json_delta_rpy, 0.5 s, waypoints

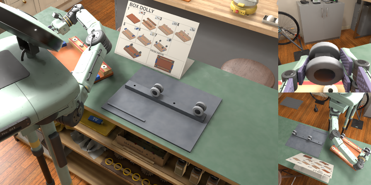R 412 541 1012, -94 7 -34, 8 100 1, 48. Base. Camera -90 -764 1894, 49 53 -69, 75 -66 2

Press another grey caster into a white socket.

{"arm": {"position": {"x": -1.0, "y": 1.4, "z": -26.2}, "rotation": {"roll": 1.0, "pitch": -0.5, "yaw": 0.0}, "grip": 0.29}, "base": {"forward": -0.2, "left": 0.0, "turn_left": 0.0}}
